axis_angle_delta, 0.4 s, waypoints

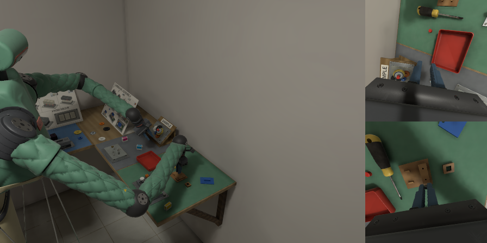R 842 -25 71, 0 0 -100, 22 -98 0, 8. L 745 243 176, 49 0 -87, -85 -22 -48, 22. Base. Camera 285 -1253 1177, 37 79 -49, 92 -40 4

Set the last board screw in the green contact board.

right position: -4.4 -2.1 6.2; rotation: 0.23 -0.97 0.02 2.7; gripper: 0.0
left position: 0.0 0.0 0.0; rotation: -0.39 0.29 -0.87 0.1
base: 0.0 0.0 0.0
